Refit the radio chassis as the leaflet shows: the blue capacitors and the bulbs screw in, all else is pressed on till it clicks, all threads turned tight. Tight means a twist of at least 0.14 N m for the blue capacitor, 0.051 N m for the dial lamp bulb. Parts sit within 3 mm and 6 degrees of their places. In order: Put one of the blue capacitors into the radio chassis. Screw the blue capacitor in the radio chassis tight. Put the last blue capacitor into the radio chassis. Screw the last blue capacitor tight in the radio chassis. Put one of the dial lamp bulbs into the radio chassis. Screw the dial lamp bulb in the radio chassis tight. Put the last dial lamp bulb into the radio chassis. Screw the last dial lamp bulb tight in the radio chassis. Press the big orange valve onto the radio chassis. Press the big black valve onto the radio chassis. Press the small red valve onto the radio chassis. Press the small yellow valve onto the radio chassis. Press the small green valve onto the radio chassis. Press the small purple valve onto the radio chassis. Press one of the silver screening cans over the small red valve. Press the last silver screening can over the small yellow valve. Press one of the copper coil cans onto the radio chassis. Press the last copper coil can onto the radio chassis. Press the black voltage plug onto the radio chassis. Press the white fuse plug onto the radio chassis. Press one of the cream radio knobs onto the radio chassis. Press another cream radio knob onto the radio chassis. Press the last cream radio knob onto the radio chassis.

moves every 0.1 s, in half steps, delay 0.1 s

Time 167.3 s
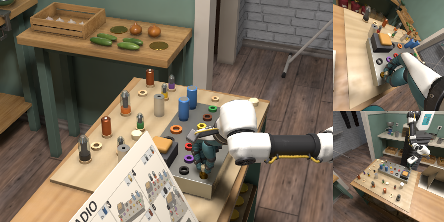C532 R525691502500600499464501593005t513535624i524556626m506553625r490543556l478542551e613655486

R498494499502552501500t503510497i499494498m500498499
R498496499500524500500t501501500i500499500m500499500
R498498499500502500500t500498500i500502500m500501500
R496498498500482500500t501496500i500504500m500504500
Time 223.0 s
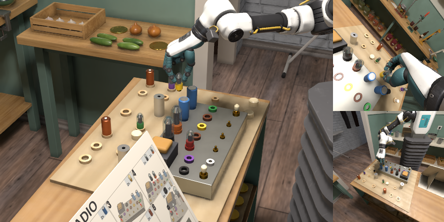C532 R514667570500600500401500511012t515534625i524562626m506559625r490543556l478541551e615629589

R564514418498522499500
R556536434498518499500
R543554452499512497500
R525560473501508498500
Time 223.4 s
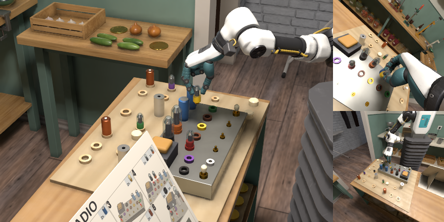C532 R525672558499600499403500523012t515534625i524562626m506559625r490543556l478541551e623648570

R513558484501504498500
R504544493
R500530496
R499516497
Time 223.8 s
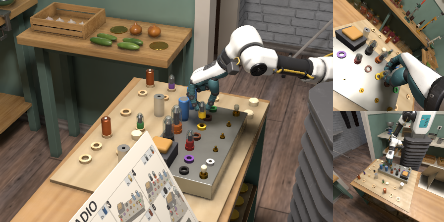C532 R527681556500600500403500525012t515534625i524562626m506559625r490543556l478541551e627655559

R499506497
hold
hold
hold
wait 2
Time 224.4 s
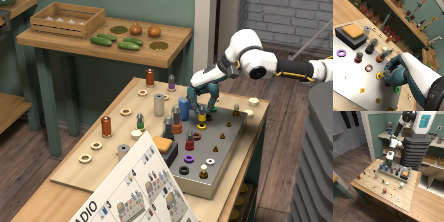C532 R527682556500600500403500525012t515534625i524562626m506559625r490543556l478541551e627655558

R496498498
R495500497
hold
hold
hold
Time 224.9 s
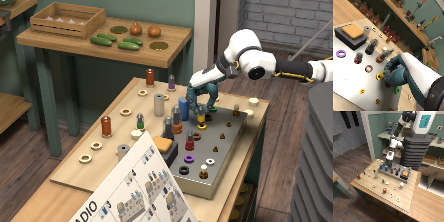C532 R526683556500600500403500525012t515534625i524562626m506559625r490543556l478541551e627655558

R503504499501500503500t503521492i498486495m499492496
R505512498500500504500t504528489i497483494m499489495
R505516498500500504500t504528488i497483493m499488494
R504514497t505528488i496482493
R501512498t505528488m500488495
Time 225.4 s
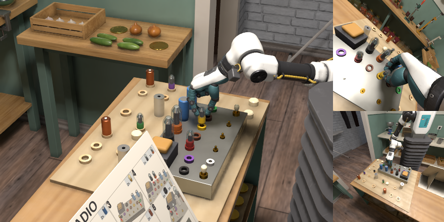C532 R527685556498600500403498525010t514534624i525561626m506559625r490543556l478541551e630655557

R499512497
R499514497
R502518496
R502522496
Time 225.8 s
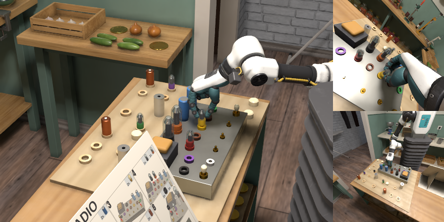C532 R527687556497600500403497525010t515535624i525562626m506558625r490543556l478541551e630655556

R502526496
R501528498
R501530498t503528488i496483494m499488494
R502526496
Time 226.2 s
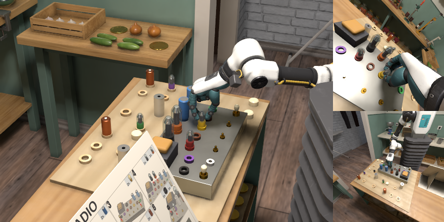C532 R527688556496600500403496525010t515535624i525562626m506558625r490543556l478541551e631656555

hold
hold
R500516500
R500506500
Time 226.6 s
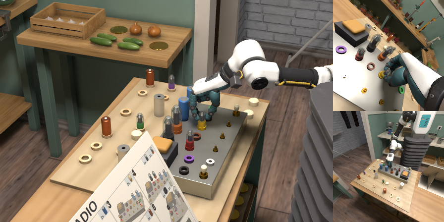C532 R527689556496600500403496525009t513535624i525562626m504558624r490543556l478541551e631656555

R501500498
R499494497
R499490497
R499490497
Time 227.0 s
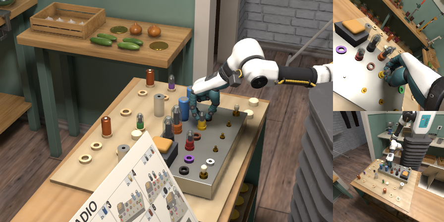C532 R527688556497600500403498525009t514535624i525562626m504558625r490543556l478541551e631656556

R499490497t504525490i497484494m501490495
Rt504527488i496483493m501489494
hold
Rm500488494
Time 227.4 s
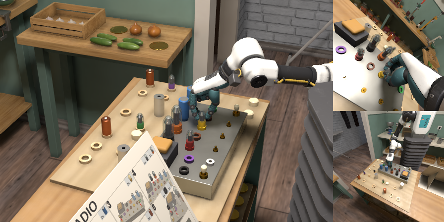C532 R527688556498600500403498525009t514536624i526562626m505558625r490543556l478541551e631655556

hold
hold
hold
R499494497t502514495i498491497m500494497
Rt499500500i500499500m500499500
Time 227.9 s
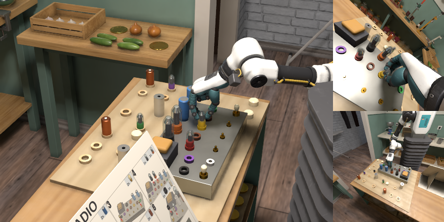C532 R527688556498600500403498525010t514535624i525563626m505558625r490543556l478541551e631656556

Rt500498500i500502500m500502500
Rt500496500i500504500m500504500
Rt501492499i499507499m500509499r500499502l500499501
Rt501492500m501509500r500498504l501497503
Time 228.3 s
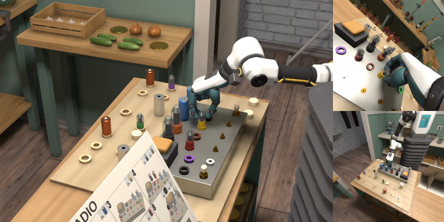C532 R527687556497600500403497525016t514532624i525566626m505561625r490543556l478541551e630655556

Rt501495500i499501499m501506500r500499503l500498505
Ri499498500m501502501r500499506
R499494497r500499505l500500502
R499484497m500499500r500499505l501500502
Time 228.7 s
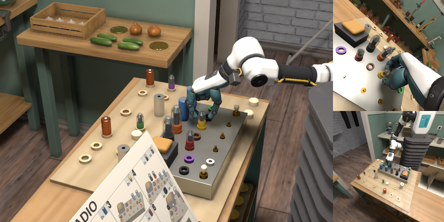C532 R527687556498600500403498525028t515526624i524568625m506569626r490540563l478539556e630655556

R496468498500502500500r500500502
R491454500500504500500r500500502l500500502
R472444506500512500500l500500502
R447442515501522498500
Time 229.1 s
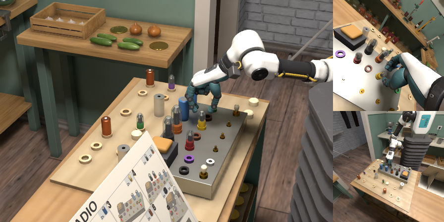C532 R526681556497600500404498527027t515526624i524568626m506568625r490540566l479539558e629654559

R421458527501534498500l500500502
R400486532501542498500
R387514536501548498500
R385532535501550498500
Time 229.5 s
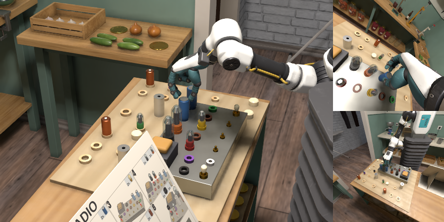C532 R511675562498600500412498548027t515526624i524568626m506568625r490540566l478539560e610659552

R392540534501548498500
R403542531501544498500
R418538528501536498500
R435534521503530499500
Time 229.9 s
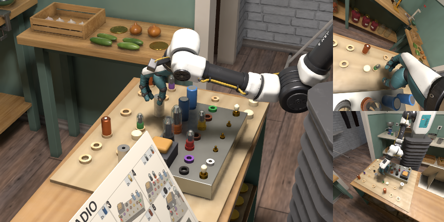C532 R490683569500600499431501573027t515526624i524568626m506568625r490540566l478539560e586658540

R456528516502522501500
R473524509502514501500
R488514505
R496506500
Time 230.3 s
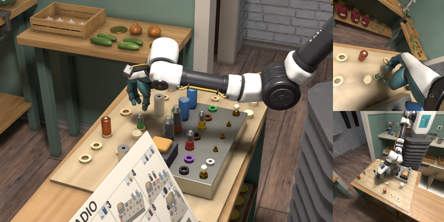C532 R481689572501600500442501581027t515526624i524568626m506568625r490540566l478539560e574653536

hold
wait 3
R504496497
R505496498
hold
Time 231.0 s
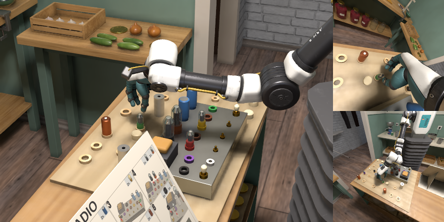C532 R481689572501600500442500581027t515526624i524568626m506568625r490540566l478539560e574653535

R504496500
hold
hold
hold
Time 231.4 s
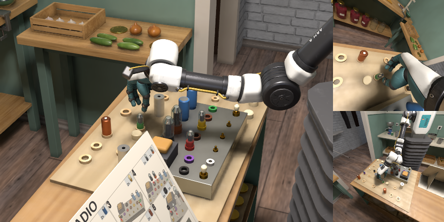C532 R482689572501600500442500581027t515526624i524568626m506568625r490540566l478539560e574653536

R501502498
R502508496
R502516496499502502500
R504522497
R504528497
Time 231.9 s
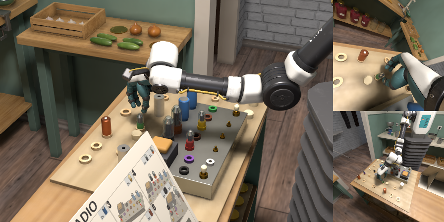C532 R481691572500600500442500582027t515526624i524568626m506568625r490540566l478539560e574653535

R502530496
R502528496
R501522498t500504500i500495500m500495500
R503514499
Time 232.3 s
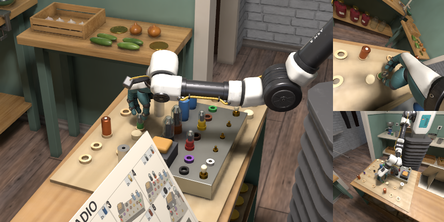C532 R482698572500600499442501582027t515526624i524568626m506568625r490540566l478539560e575654535

R503508499i500494500m500495500
Rt500503500i500494500m500495500
Rt500503500i500494500m500495500
Rt500499500i500499499m500495500
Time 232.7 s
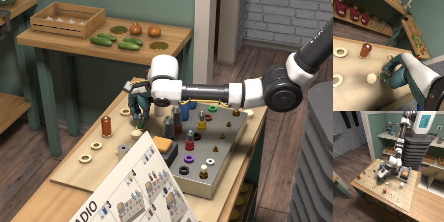C532 R482700572500600500442500582017t515529624i524562626m506562625r490540566l478539560e575654535

Ri500500499m500495500
Rt501506499i499495499m500498499r500500499l501500499
Rt501514496i499492498m500497497r500500497l501500497
Rt501512497i499493498m500499498
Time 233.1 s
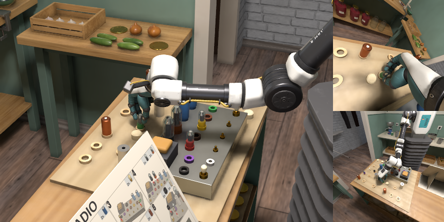C532 R482700572500600500442500582014t515529624i524560626m506558625r490540566l479539559e575654535

R501492498t501513497i499492498m500497498r500500497l501500497
R501484498t501511497r500500497l501500497
R503472499m500496498r500500497
R505458498t502511497r500500497l500500498
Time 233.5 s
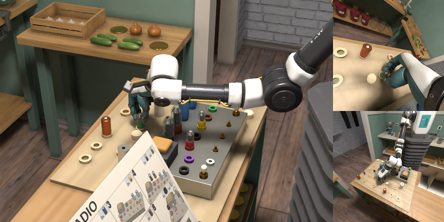C532 R481699572500600500442500582013t514531624i525560626m506558625r490540562l480539555e575654535

R513446500i498492497r500500497l500500498
R522434500502504501500
R541428503500508500500m500496499r500501498l500501498
R560422506500510500500t502512497i498491497
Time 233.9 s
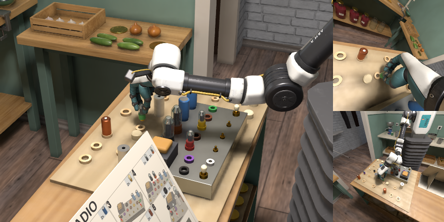C532 R484689572499600500444499583013t515531624i524559626m506558624r491540559l479539553e577655537

R578424511500514500500t503514496i498490496m500495498r499501498
R591428511500516500500t503515495r499501499l500501499
R599436513499518497500t503516495i497489496m499494497
R605440514499518497500r500501499l500501499
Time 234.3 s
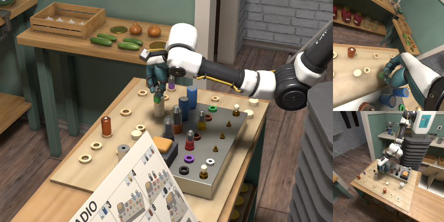C532 R497676574499600500451499587012t515531624i525559626m507558625r490541557l479540552e584657541

R608448513501520498500r500502499l500501499
R613458513501520498500
R611482512499520497500
R605508514499520497500
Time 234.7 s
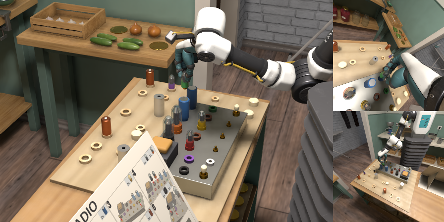C532 R517667577499600500462499592012t515531624i524560626m506558624r490543556l478542551e598657552

R585536510498516499500
R558556505500512500500
R533562501t502513496i498489496m500496499
R514556498
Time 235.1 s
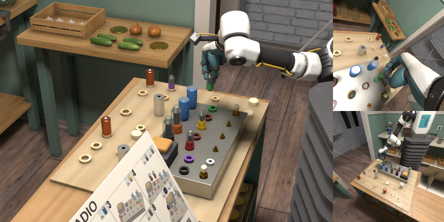C532 R535674580499600500473500596012t515531624i524560626m506558624r490543556l478542551e619654561

R504542500501502498500
R501530498
R501518498
R499506497
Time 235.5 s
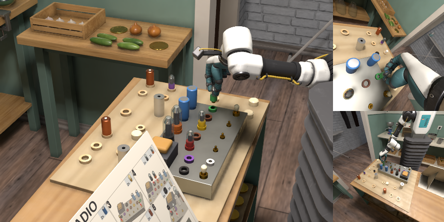C532 R537681580500600500474500597012t515531624i524560626m506558625r490543556l478542551e621656559

hold
hold
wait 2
R497498496
hold
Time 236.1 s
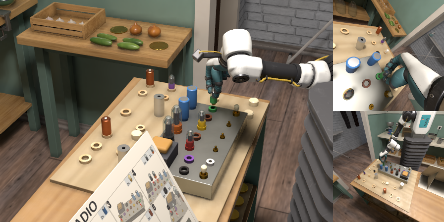C532 R537683580500600500474500597012t515531624i524560626m506558625r490543556l478542551e621656558

R497498496
hold
hold
R498504499499500502500t503520493i498486494m500494497
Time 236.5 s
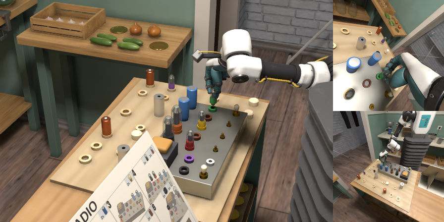C532 R536683580500600500474500597012t515531624i524560626m506558625r490543556l478542551e621656558

R498512499t503522492i497484494m500493496
R500516500t503523492i497484494m500492496
R499514497
R499512497t503520494i498485495m500493498
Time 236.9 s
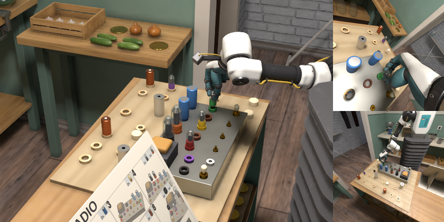C532 R536686580499600500474500597012t515531624i524559626m506557625r490543556l478542551e622656557

R499512497t503519494m500494498
R499514497t504520493i497485494m500493497
R499518497t504523491i496484493m500492496
R499522497t505526490i495483493m499490496
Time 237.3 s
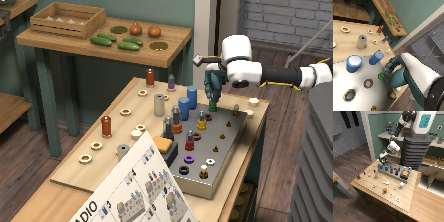C532 R536687580498600500474499597011t514531624i525558626m506557625r490543556l478542551e622657556

R501526498t505527490m499490496
R502528496
R502530496t504527490i498484494m500488494
hold
